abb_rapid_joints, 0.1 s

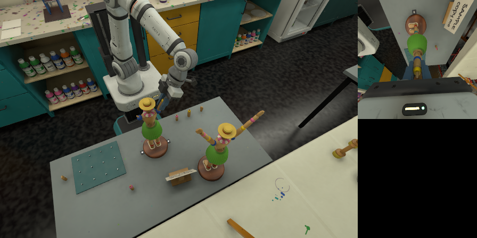R joints -17 7 108 -28 78 121, 468 19 1066, -5 -49 -87, 100 -9 0, 18. Torso joints 425. Base. Camera 924 -171 1662, -49 30 -82, 51 86 1
MoveAbsJ [-17.0,7.2,108.5,-27.6,77.9,121.4], vmax, fine, tool0;
g_MoveTo 17.8;
Set_torso [425.2];
Set_base [0.0,0.0,0.0];

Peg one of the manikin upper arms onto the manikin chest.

g_MoveTo 40.8;
Set_base [0.1,0.0,0.0];
